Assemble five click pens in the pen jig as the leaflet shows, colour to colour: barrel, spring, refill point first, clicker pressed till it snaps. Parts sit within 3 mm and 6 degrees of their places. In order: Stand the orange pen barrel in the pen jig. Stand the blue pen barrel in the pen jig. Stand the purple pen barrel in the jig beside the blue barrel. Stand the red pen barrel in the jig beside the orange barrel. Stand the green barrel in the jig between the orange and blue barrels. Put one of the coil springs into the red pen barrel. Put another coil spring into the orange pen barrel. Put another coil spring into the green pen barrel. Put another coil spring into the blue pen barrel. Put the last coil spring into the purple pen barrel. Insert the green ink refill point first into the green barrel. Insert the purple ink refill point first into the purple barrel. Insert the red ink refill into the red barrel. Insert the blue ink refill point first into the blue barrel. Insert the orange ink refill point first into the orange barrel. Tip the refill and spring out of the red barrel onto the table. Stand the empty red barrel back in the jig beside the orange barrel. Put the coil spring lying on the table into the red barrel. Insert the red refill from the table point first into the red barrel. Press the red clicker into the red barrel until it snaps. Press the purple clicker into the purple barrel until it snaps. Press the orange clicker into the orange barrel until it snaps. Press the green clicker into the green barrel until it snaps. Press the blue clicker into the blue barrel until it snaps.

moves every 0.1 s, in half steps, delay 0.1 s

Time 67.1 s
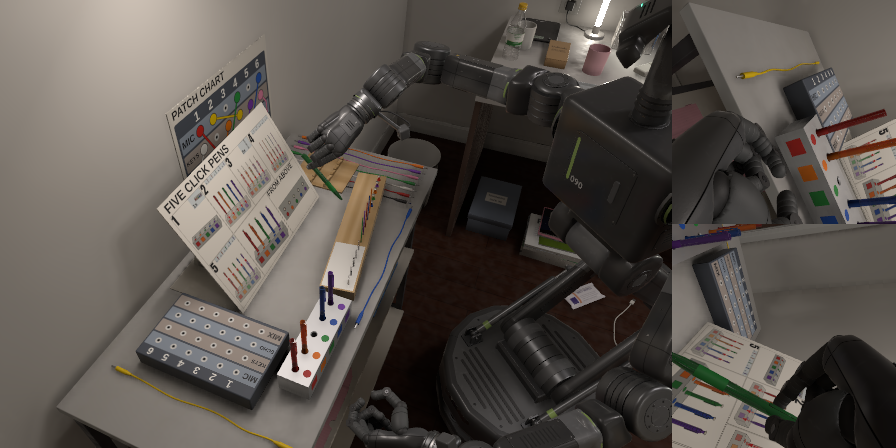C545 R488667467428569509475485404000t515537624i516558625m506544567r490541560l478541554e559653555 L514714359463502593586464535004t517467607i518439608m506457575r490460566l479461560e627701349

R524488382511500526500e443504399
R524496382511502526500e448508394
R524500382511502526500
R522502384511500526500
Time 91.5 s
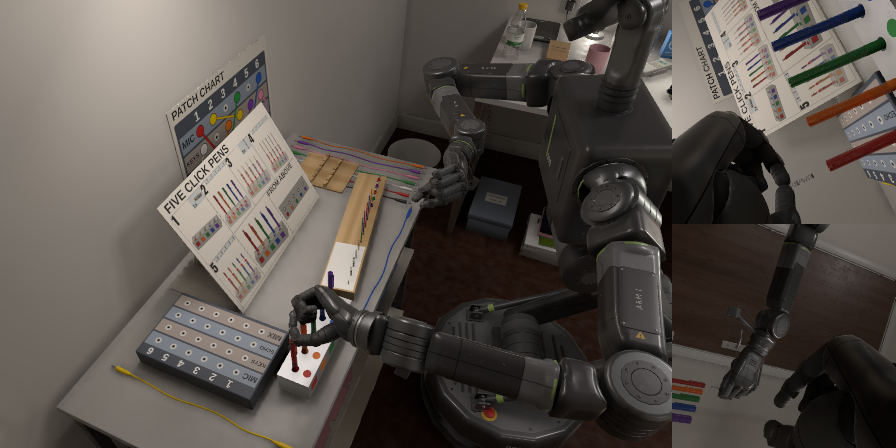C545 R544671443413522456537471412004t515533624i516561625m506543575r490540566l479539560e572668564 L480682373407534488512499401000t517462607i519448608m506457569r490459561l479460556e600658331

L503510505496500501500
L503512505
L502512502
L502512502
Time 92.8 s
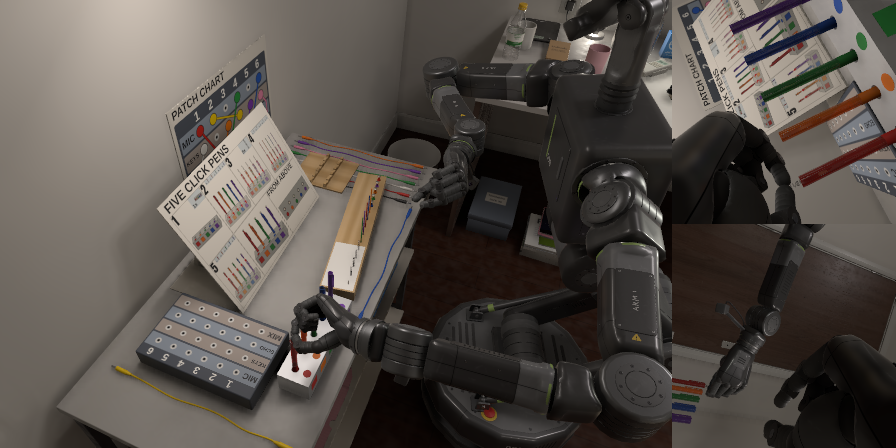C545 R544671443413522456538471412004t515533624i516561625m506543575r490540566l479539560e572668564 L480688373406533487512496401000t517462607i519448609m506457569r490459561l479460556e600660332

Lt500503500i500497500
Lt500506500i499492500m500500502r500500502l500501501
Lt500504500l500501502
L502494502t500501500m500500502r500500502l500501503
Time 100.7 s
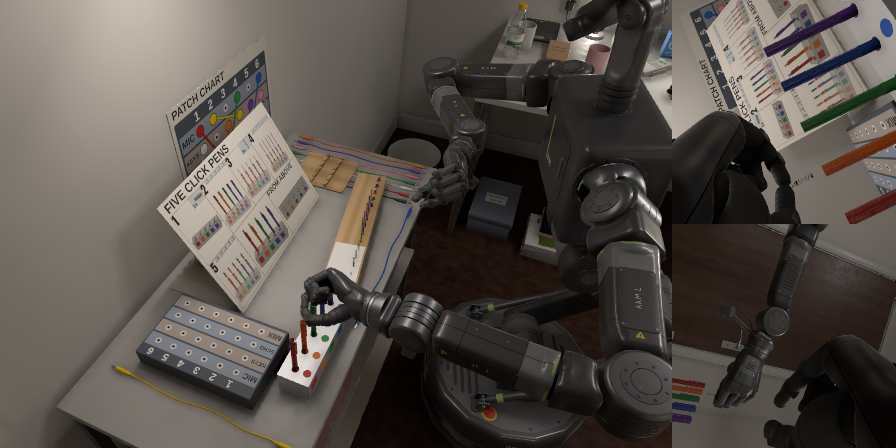C545 R544671443413522456537471412004t515533624i516561625m506543575r490540566l479539560e572668564 L484683383405529487513497401000t517462607i520448608m507456568r490459561l478460555e600658331

L504510503
L501512504
L502512502
L502514502
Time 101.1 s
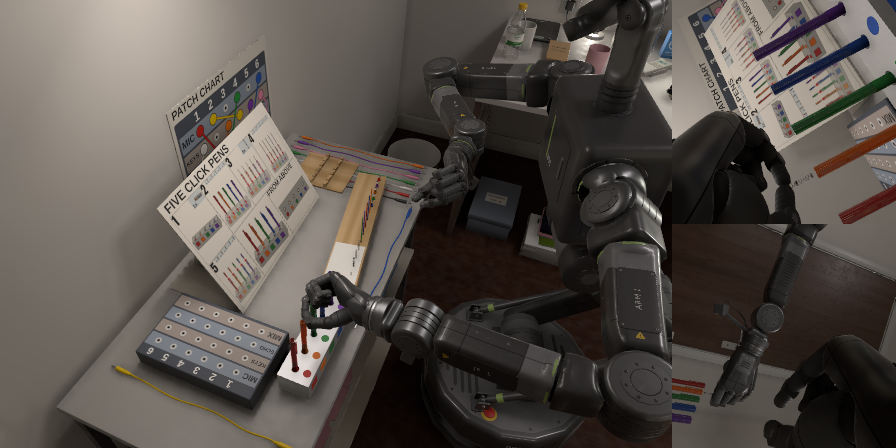C545 R544671443413522456538471412004t515533624i516561625m506543575r490540566l479539560e572668564 L484685383404525487513497401000t517462607i520448608m507456568r490459561l478460555e601658331

L502514502
L502510502
hold
hold
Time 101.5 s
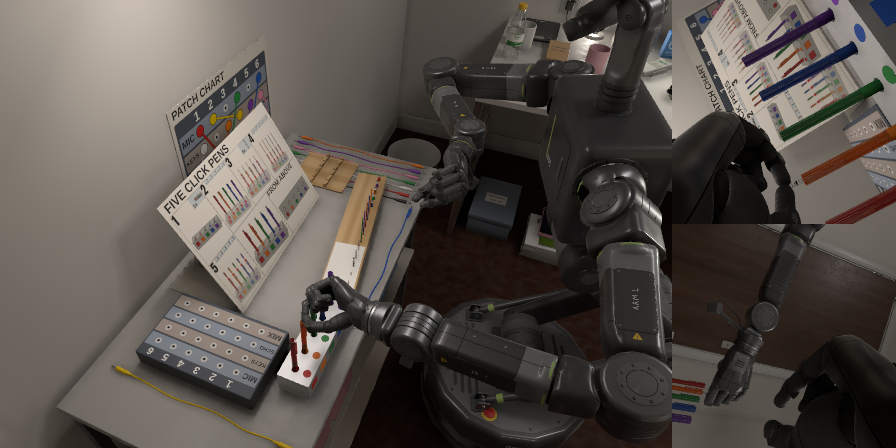C545 R544671443413522456538471412004t515533624i516561625m506543575r490540566l479539560e572668564 L484688383404525487513497401000t517462607i520448608m507456568r490459561l478460555e600659331

Lt501496498
hold
L502498502t501498499i500502499
L502502502t499500500i500501500
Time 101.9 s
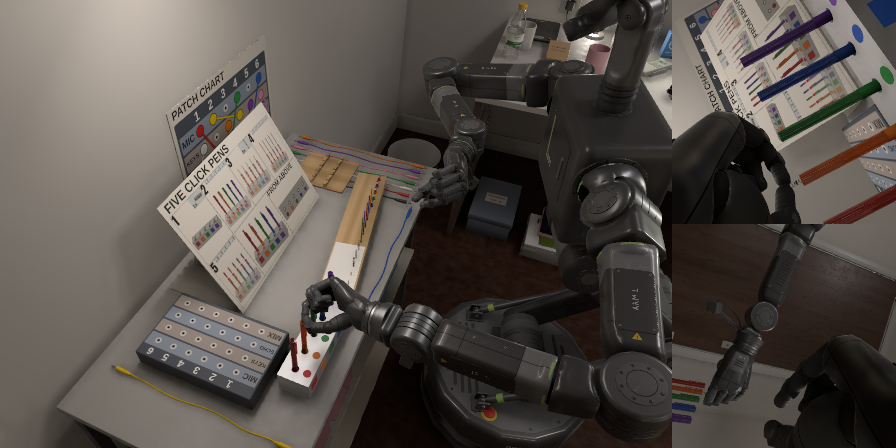C545 R544671443413522456538471412004t515533624i516561625m506543575r490540566l479539560e572668564 L484688383404525487513497401000t518462607i519448608m507456568r490459561l478460555e601659331

Lt500501500i500499500
Lt500502500i500498500
Lt500503500i500497500
Lt500506500i499492500m500500502r500500502l500500502
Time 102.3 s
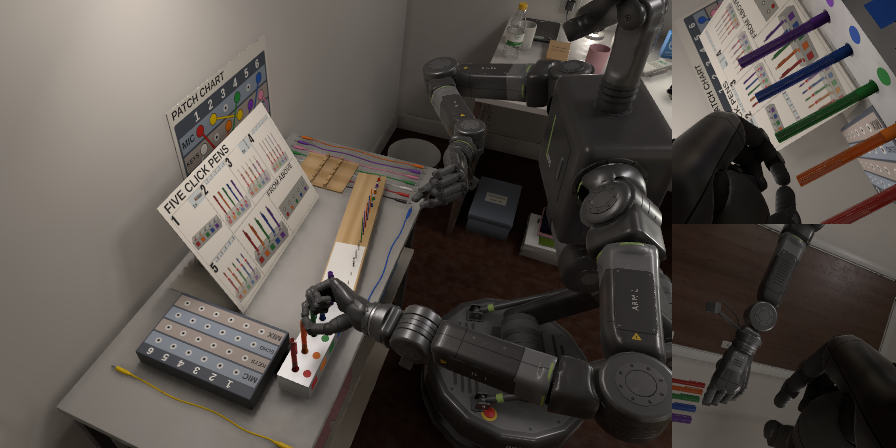C545 R544671443413522456537471412004t515533624i516561625m506543575r490540566l479539560e572668564 L484688383404525487513497401000t517463607i519446608m507456568r490459561l478460555e600659331

Lt500503500m500501504r500501503
Lm500501504
L503488506m500500503r500500502l500500501
L505472511500502500500r500500502l500500501
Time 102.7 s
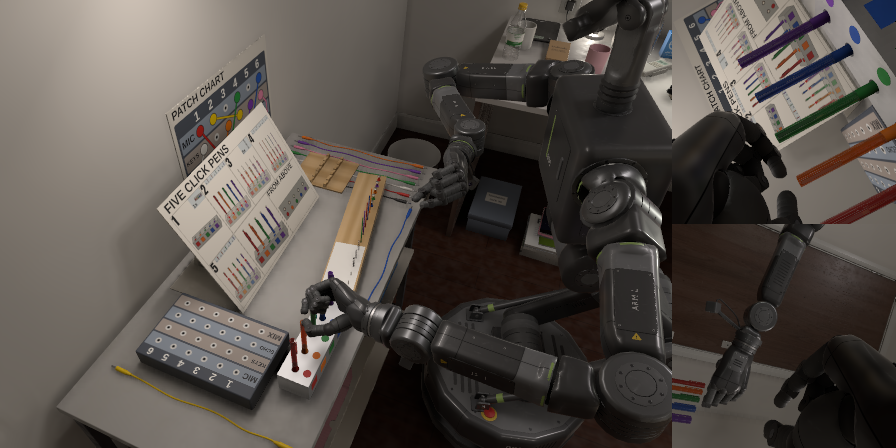C545 R544671443413522456538471412004t515533624i516561625m506543575r490540566l479539560e572668564 L484688383404525487513497401004t517467607i518439608m507457572r490460563l478460557e600659331

L514462528498508498500t500500499m500500501r500500502
L527468554498516498500l501501502
L538476580501524496500
L543482599501528496500
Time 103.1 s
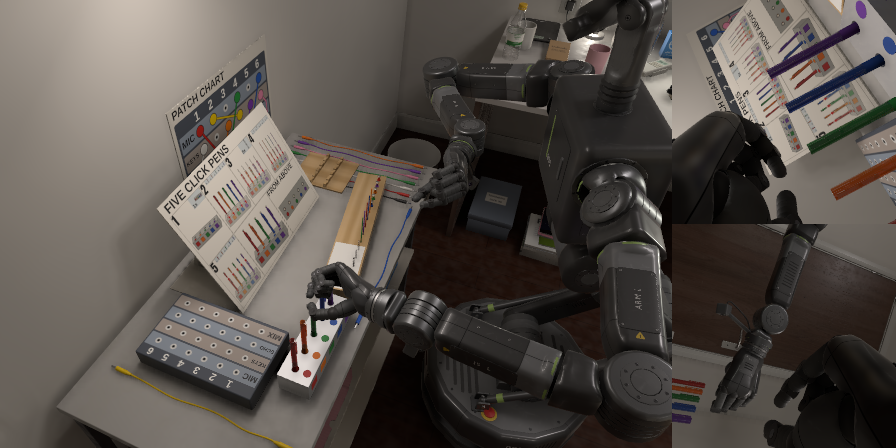C545 R544671443413522456538471412004t515533624i516561625m506543575r490540566l479539560e572668564 L487683390404526494505496400004t517467606i518439608m507457574r490460566l479460559e601658331

L546486605501530494500e481510507
L546496607501532494500
L546510605501532494500
L544528605501532494500
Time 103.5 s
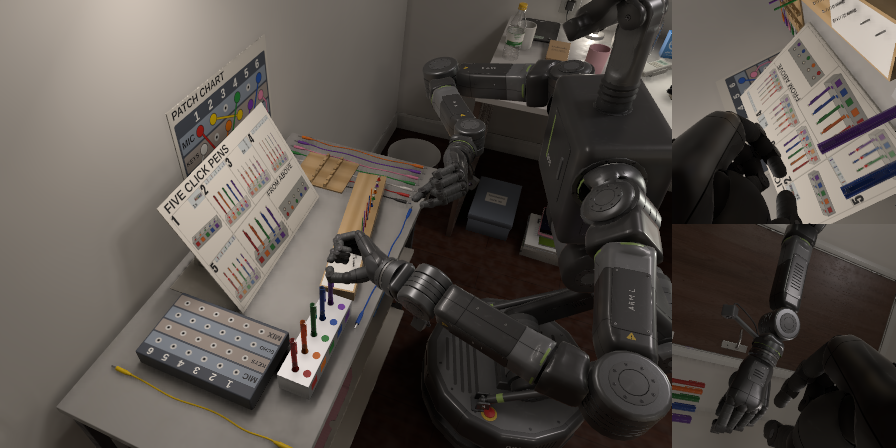C545 R544671443413522456537471412004t515533624i516561625m506543575r490540566l479539560e572668564 L496682411406530514485497401004t517467606i518439608m507457574r490460566l479461560e598660332

L543542599501532496500
L542552595501532496500
L540558592501532494500
L536560588501530494500e467558536
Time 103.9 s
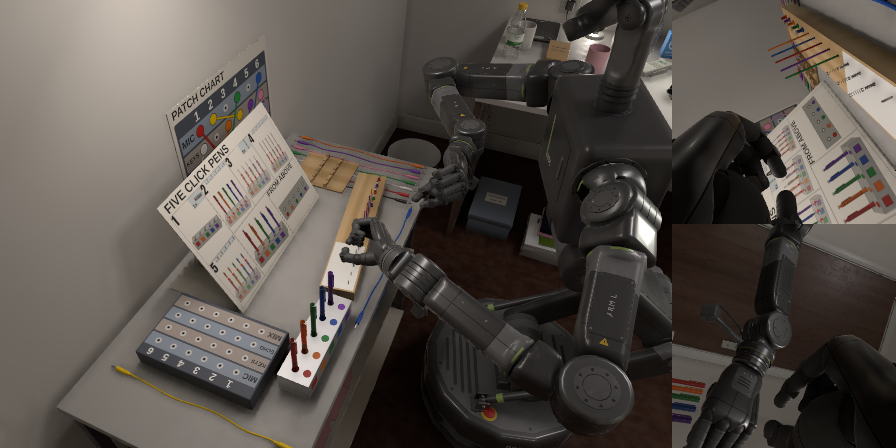C545 R544671443413522456537471412004t515533624i516561625m506543575r490540566l479539560e572668564 L505691431412533534464498407004t517467606i518439608m507457574r490460566l479461560e591669337

L529564571501528494500
L519568541501524496500
L508564515500518498500
L504550503
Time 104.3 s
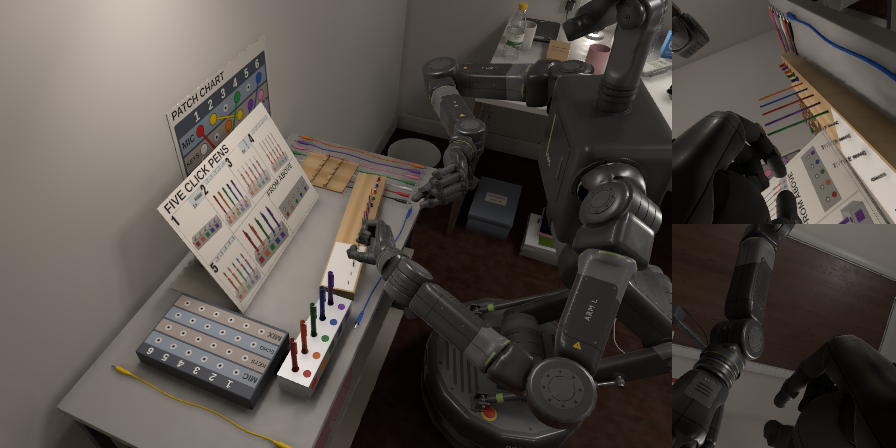C545 R544671443413522456537471412004t515533624i516561625m506543575r490540566l479539560e572668564 L510705443421536549447500415004t517467606i518439608m507457574r490460566l479461560e587681343

L502530500
L502512502
L502502502498500500500
hold
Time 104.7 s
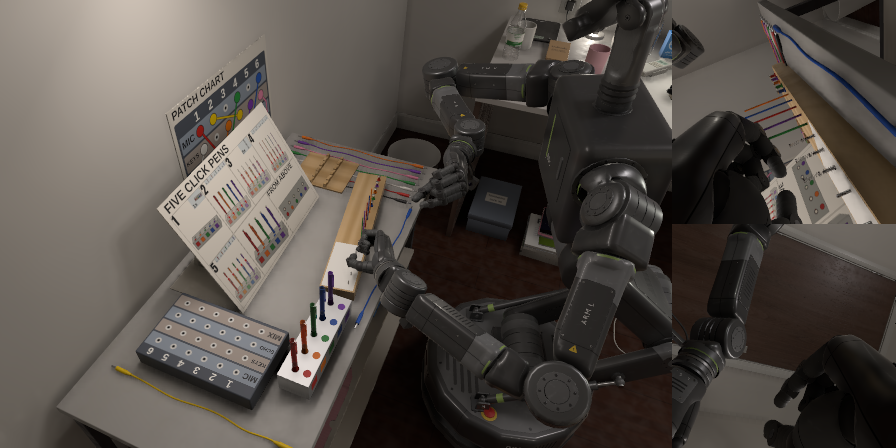C545 R544671443413522456538471412004t515533624i516561625m506543575r490540566l479539560e572668564 L510710443422535551445500416004t517467606i518439608m507457574r490460566l479461560e588687346

hold
L502508500
L502518500500502500500
L502522500
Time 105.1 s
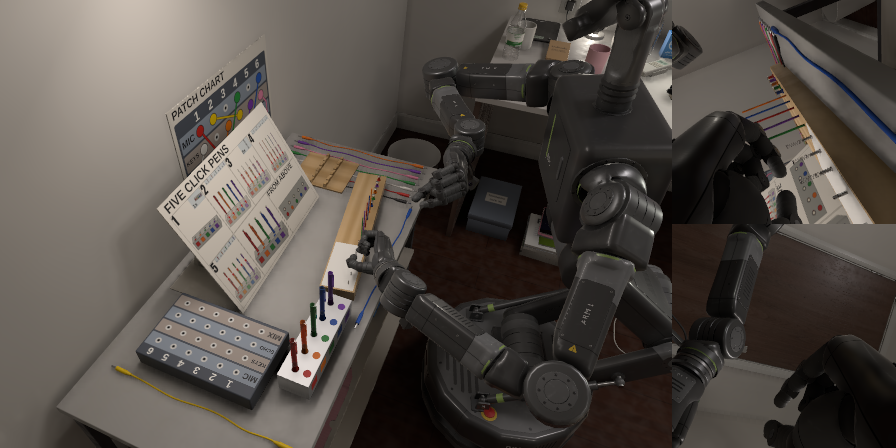C545 R544671443413522456538471412004t515533624i516561625m506543575r490540566l479539560e572668564 L510712443422536551445499416004t517467606i518439608m507457574r490460566l479461560e588687346

L502518500
L502510500
hold
hold
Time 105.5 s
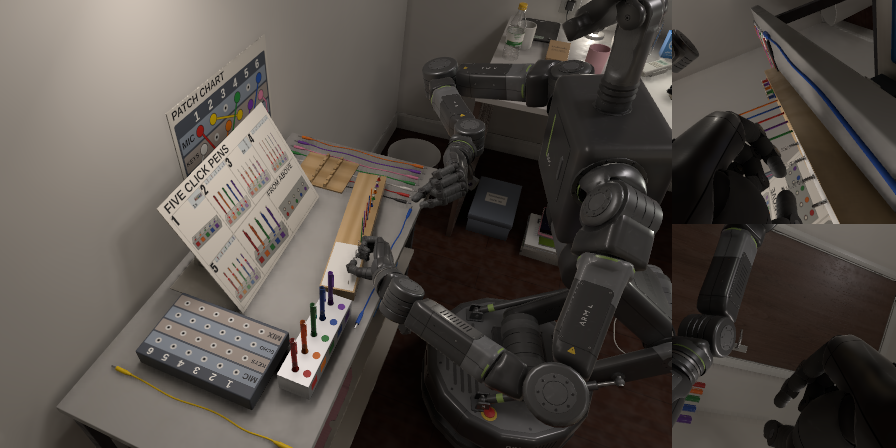C545 R544671443413522456537471412004t515533624i516561625m506543575r490540566l479539560e572668564 L510715443422536552444500417004t517467606i518439608m507457574r490460566l479461560e589689347

L502498502t500498500i500503499
L500500502500498500500t500495500i500506499
Li500505500
Li500505500
Li500505500
Lt500499500
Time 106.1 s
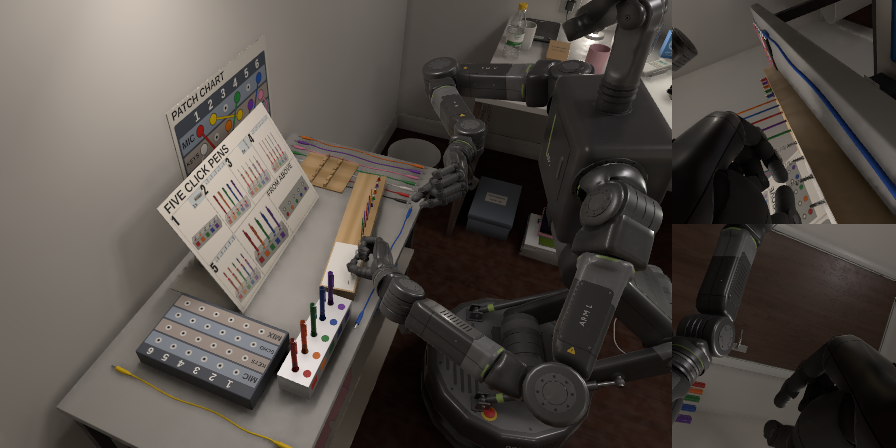C545 R544671443413522456537471412004t515533624i516561625m506543575r490540566l479539560e572668564 L510716443422536551445500416000t517462606i519445608m507457574r490460566l479461560e589689347

Lt500498500i500503500
Lt500500499i500501499
L502498502t501499499i501502498m500500498r500500498l500500498
L502496502t501498499i501503498m500500497r500500497
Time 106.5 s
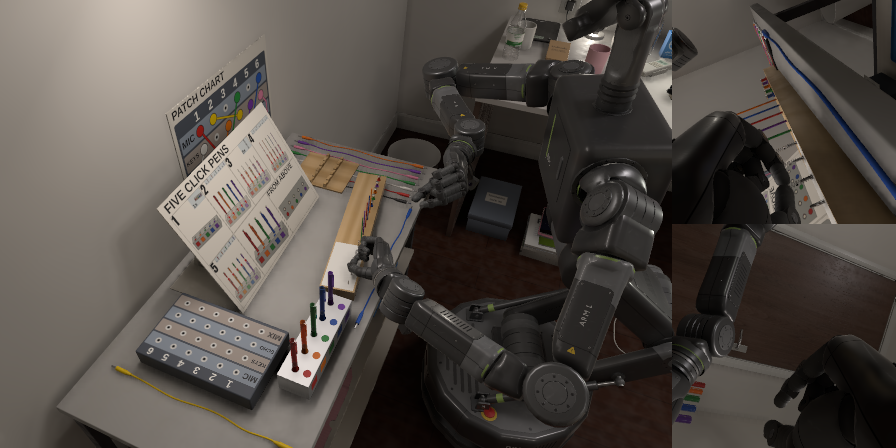C545 R544671443413522456537471412004t515533624i516561625m506543575r490540566l479539560e572668564 L510715443422536551445500416000t517462606i519447609m507457574r490460566l479461560e589689347

L502486502m500500497l500500497e497490495
L502474502m500500497r500499498e495482491
L502464502500498500500r500499498l500499498e493478489
L502460500500496500500e496474487
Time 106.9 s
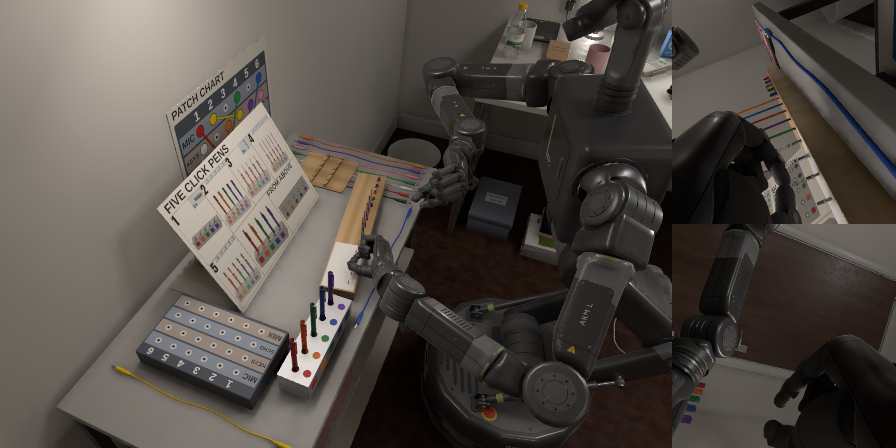C545 R544671443413522456537471412004t515533624i516561625m506543575r490540566l479539560e572668564 L510713443422536551445500416000t518462606i519448608m507457570r490460563l479461557e588688346

L501446496500490500500
L496434487500482500500
L490426468500474500500
L481424447502470500500
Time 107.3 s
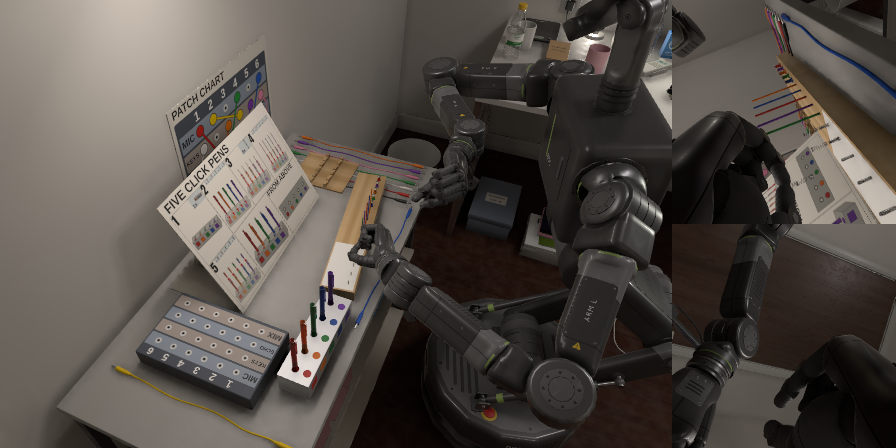C545 R544671443413522456538471412004t515533624i516561625m506543575r490540566l479539560e572668564 L509704442419536546451500413000t518462606i519448608m507457569r491459561l479460555e587680343

L473420434502470502500
L471424431500470500500
L470426427500468500500
L466434423500466500500
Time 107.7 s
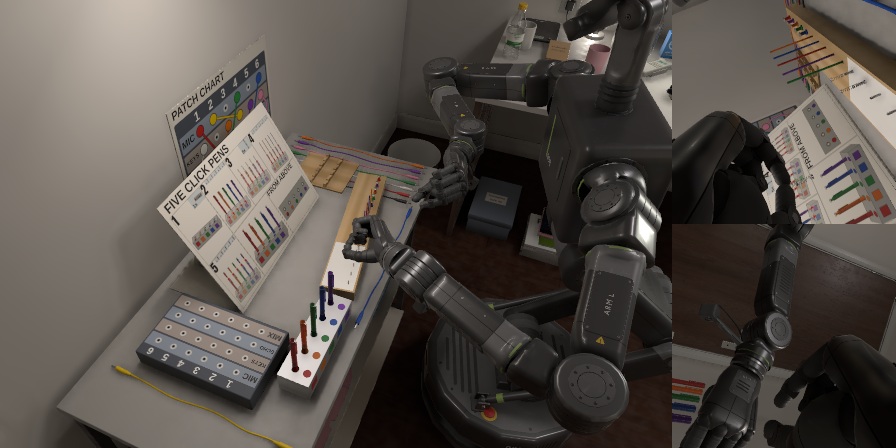C545 R544671443413522456538471412004t515533624i516561625m506543575r490540566l479539560e572668564 L504689429411536528470500405000t518462606i519448608m507457569r491459561l479460555e590668337

L465448416500466500500
L462462410500466500500
L460478408500466500500
L460490410500468500500
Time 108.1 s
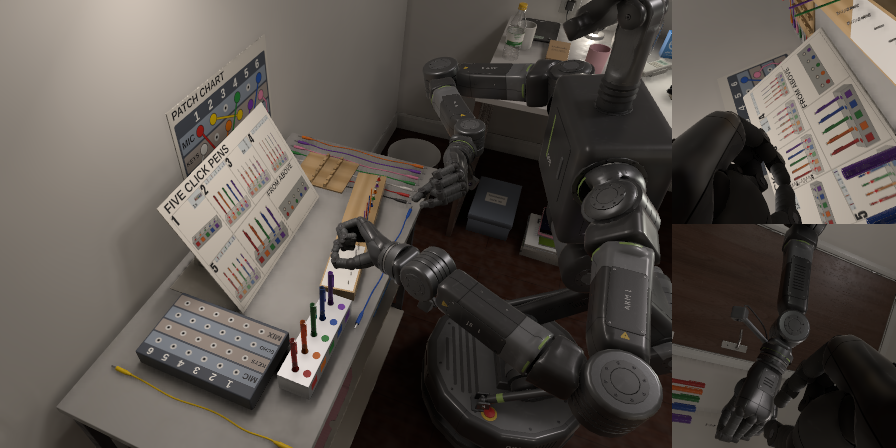C545 R544671443413522456538471412004t515533624i516561625m506543575r490540566l479539560e572668564 L497679414407536510489500401000t518462606i519448608m507457569r491459561l479460555e596660333

L466504423500474500500
L474512440500480500500
L485520464500488502500
L494522485498494502500
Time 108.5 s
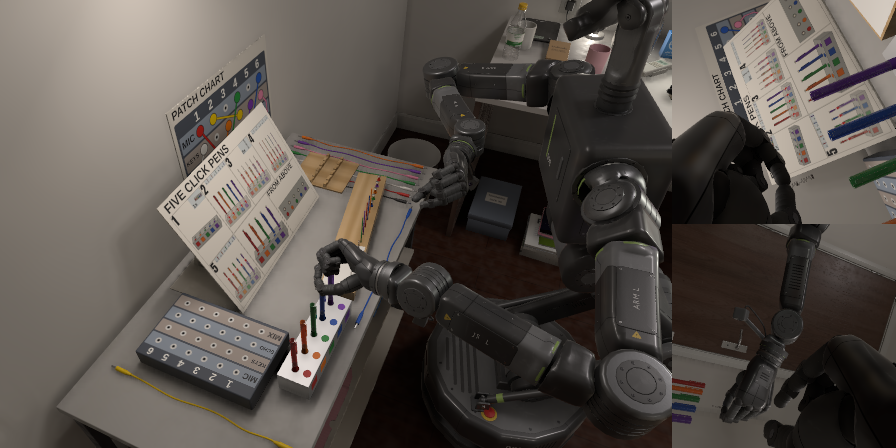C545 R544671443413522456538471412004t515533624i516561625m506543575r490540566l479539560e572668564 L489678397407536492509501400000t518462606i519448608m507457569r491459561l479460555e598658332

L500516498498498500500
L502504502
hold
hold
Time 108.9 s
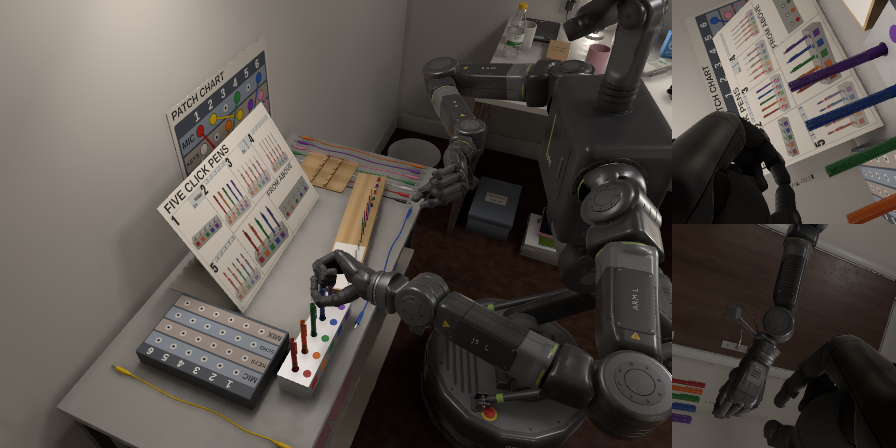C545 R544671443413522456538471412004t515533624i516561625m506543575r490540566l479539560e572668564 L488682393407536488513500401000t518462606i519448608m507457569r491459561l479460555e599659332

hold
L502500500499500504500
L502504500
L502508500499500504500
L502510500
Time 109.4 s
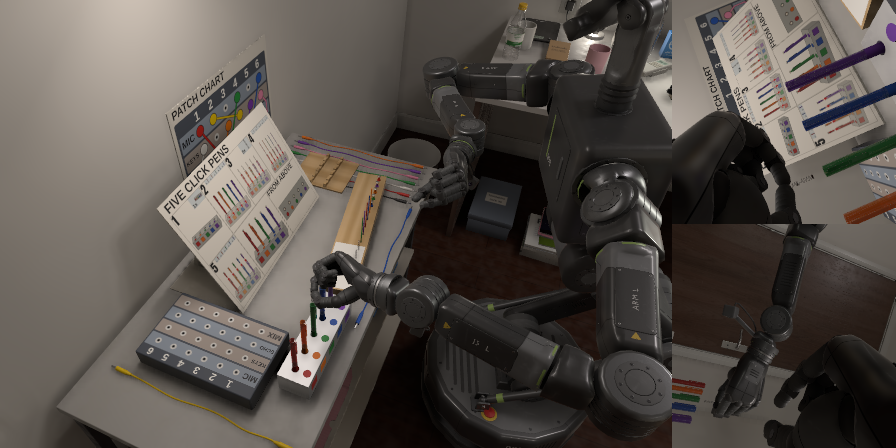C545 R544671443413522456537471412004t515533624i516561625m506543575r490540566l479539560e572668564 L488683393407534488513500401000t518462606i519448608m507457569r491459561l479460555e599659332

L502512502
L504512503
L504514503
L502514502
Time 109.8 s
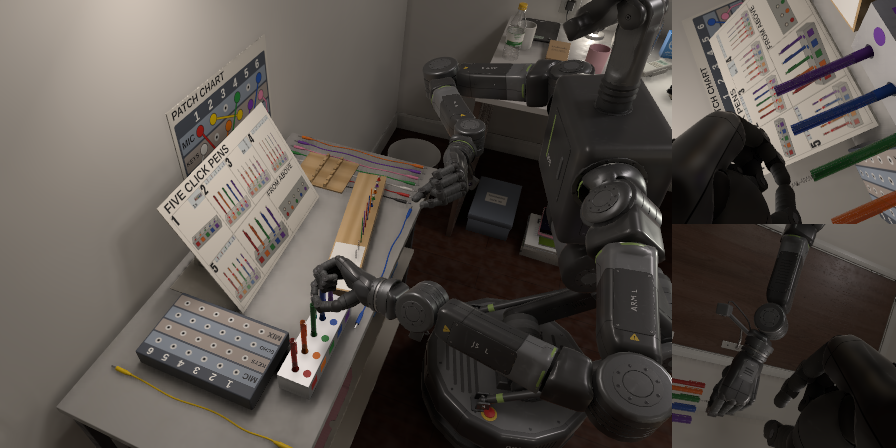C545 R544671443413522456538471412004t515533624i516561625m506543575r490540566l479539560e572668564 L488686393407534488513500401000t518462606i519448608m507457569r491459561l479460555e599660332

L502510502
hold
hold
hold
L502500502t500499499i500501499
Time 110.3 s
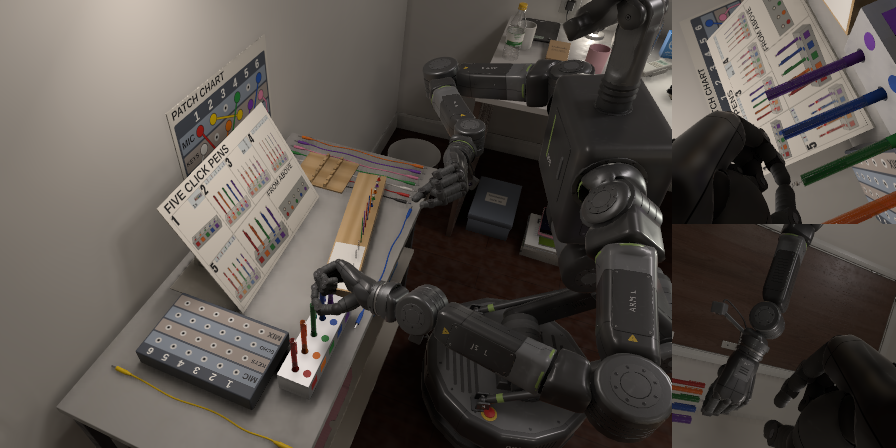C545 R544671443413522456538471412004t515533624i516561625m506543575r490540566l479539560e572668564 L488688393407534488513500401000t518462606i519448608m507457569r491459561l479460555e599661332

L502502502t501500500i500501500
L502502502t500501500i500499500
Lt500502500i500498500
Lt500503500i500497500
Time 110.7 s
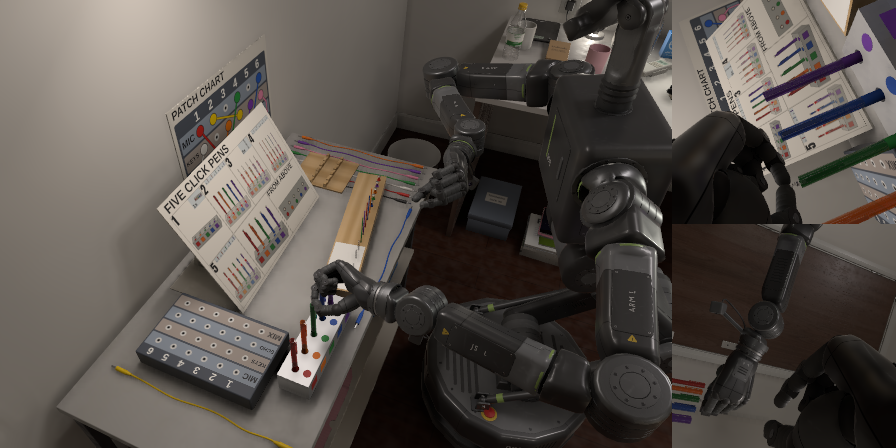C545 R544671443413522456537471412004t515533624i516561625m506543575r490540566l479539560e572668564 L488688393407534488513500401000t518463606i519447608m507457569r491459561l479460555e599661332

Lt500506501i499492500m500500502r500500502l500500501
Lt500503500m500500504l500501503
L502496502
L503480506500502500500m500500503r499500502l500501503
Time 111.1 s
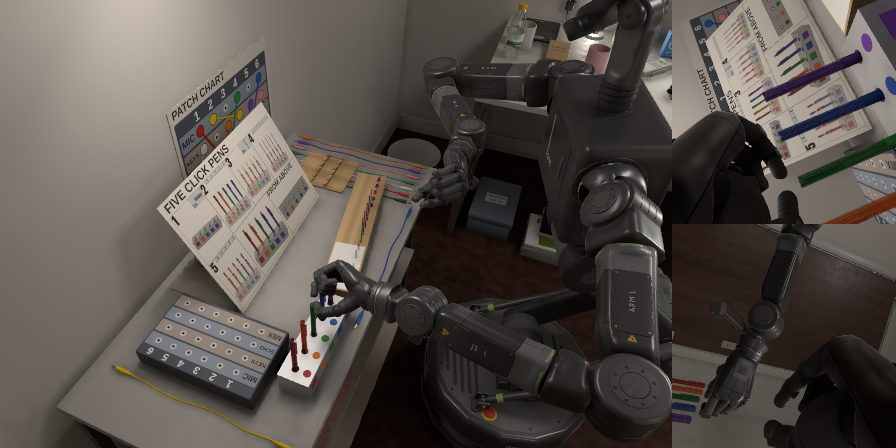C545 R544671443413522456538471412004t515533624i516561625m506543575r490540566l479539560e572668564 L488688393407534488513500401004t518467607i519440608m507457572r491459563l478460557e599661332

L508466517500506500500
L520468545500514500500r500500502
L532482573500522500500
L542494595500530500500r500501501l501500500
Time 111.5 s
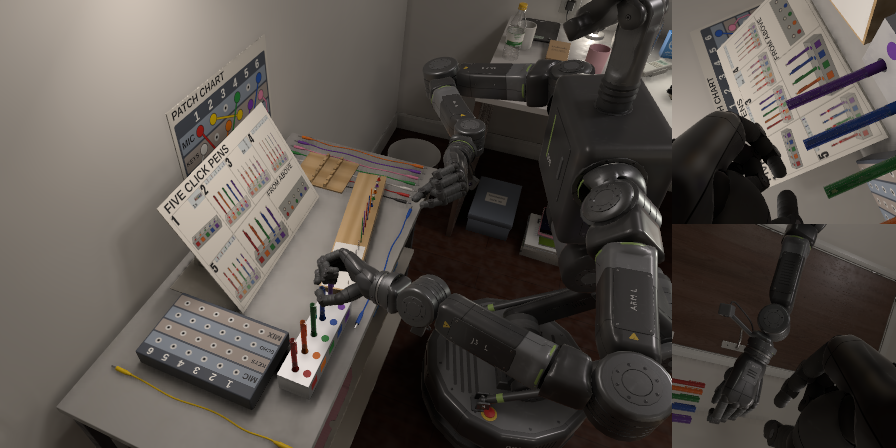C545 R544671443413522456538471412004t515533624i516561625m506543575r490540566l479539560e572668564 L489684396406534492509500400004t518467606i518439608m507457574r490459565l478461560e599659332

L546500605500536500500
L548512609500538498500
L546526607500538498500e465524517
L542544603500538498500e463534523
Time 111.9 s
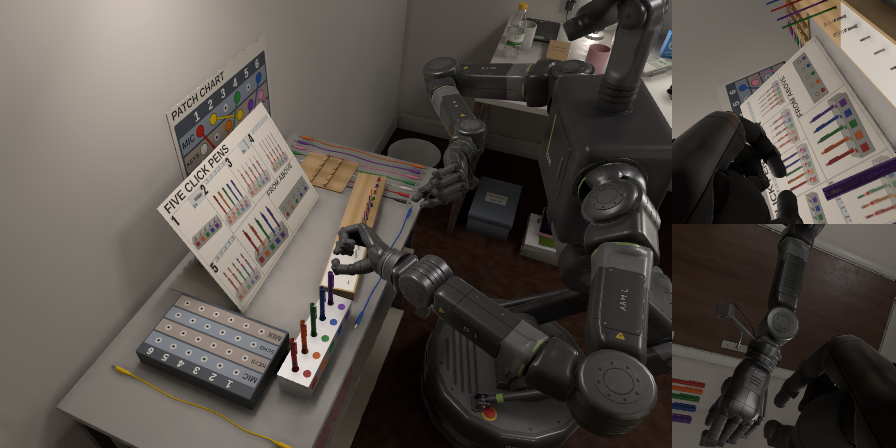C545 R544671443413522456537471412004t515533624i516561625m506543575r490540566l479539560e572668564 L499686419408535516483500401004t518467606i518439608m507457574r490460566l479461560e594662334

L540556594500538500500
L536566590500538500500
L537570586498536500500
L532564577498532500500
